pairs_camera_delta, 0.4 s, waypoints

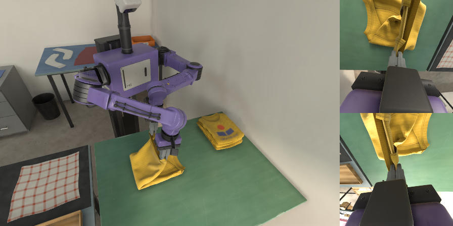R -27 184 745, -19 79 59, 91 -8 40, 6. L -82 91 853, -12 88 45, -91 8 -40, 5. Base. Camera 789, 4 -76 -64

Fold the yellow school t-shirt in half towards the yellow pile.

R: position x=+43 y=+33 z=+49 rotation rx=-0.8 ry=-0.6 rz=+0.7 grip=-1 | L: position x=+43 y=+34 z=+49 rotation rx=-1.8 ry=-3.7 rz=+4.3 grip=+1 | base forward=+0 left=+0 turn_left=+0.0
